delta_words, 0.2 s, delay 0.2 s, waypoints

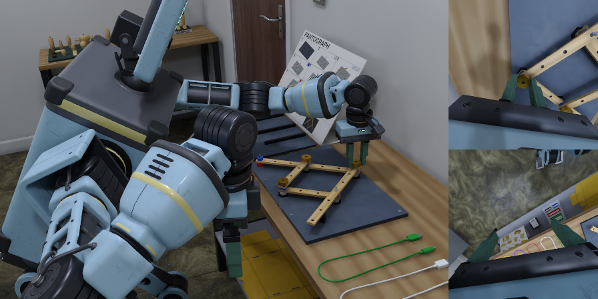R -21 513 613, 0 100 -1, 3 1 100, 110. L 315 686 1140, 0 100 1, -99 0 -10, 25. Base. Camera 744, -4 48 88, 100 8 0

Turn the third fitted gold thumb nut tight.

R right 0 tipaway 0 L right 1 cw 50 close 25 B500500500
